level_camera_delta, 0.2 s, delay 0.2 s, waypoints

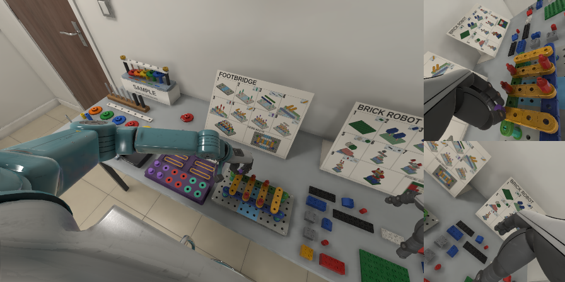R 413 416 104, 0 100 0, 43 0 90, 96, tips 15 -12 123, 21 106 124, 4 106 125. L 106 566 326, 7 100 2, -94 7 -32, 8, tips 15 -35 124, 25 -56 126, 6 -59 125. Base. Camera 669, 0 77 64, 100 0 0

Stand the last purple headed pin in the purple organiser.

R499499499500500500500 L470460510500500500492t502480492i497511496m500512494 B499500500
